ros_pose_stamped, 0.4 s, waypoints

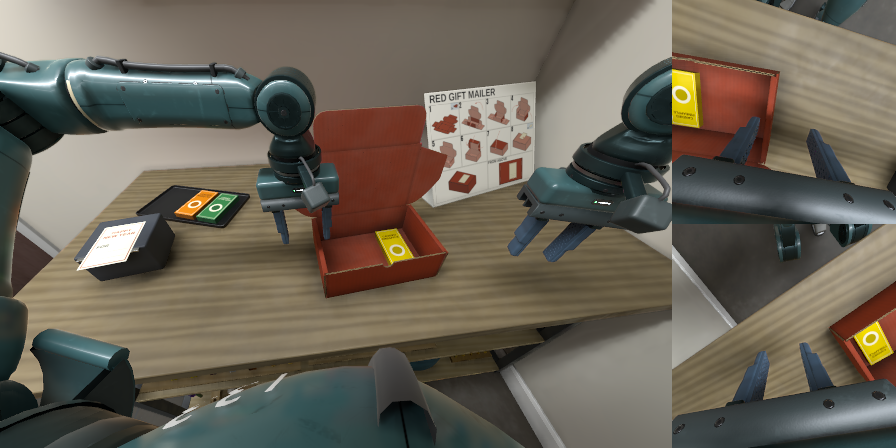R 396 -230 145, 1 1 -100, 1 100 1, 40. L 376 128 125, 1 -1 -100, -36 93 -1, 61. Base. Head 12 42. Camera 111 18 401, 73 16 -67, 21 -98 0
right_pose: {position: {x: 0.3956, y: -0.2296, z: 0.1455}, orientation: {x: 0.004, y: 1.000, z: 0.006, w: 0.005}}
right_gripper: {position: 0.0399}
left_pose: {position: {x: 0.3757, y: 0.1281, z: 0.1252}, orientation: {x: -0.182, y: 0.983, z: -0.004, w: 0.005}}
left_gripper: {position: 0.0608}
base: {forward: 0.0000, left: 0.0000, turn_left: 0.000}
head: {pan: 0.211, tilt: 0.734}

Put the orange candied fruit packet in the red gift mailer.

right_pose: {position: {x: 0.3956, y: -0.2296, z: 0.1456}, orientation: {x: 0.004, y: 1.000, z: 0.006, w: 0.005}}
left_pose: {position: {x: 0.3631, y: 0.2786, z: 0.1222}, orientation: {x: -0.094, y: 0.996, z: -0.002, w: 0.002}}
head: {pan: 0.210, tilt: 0.732}
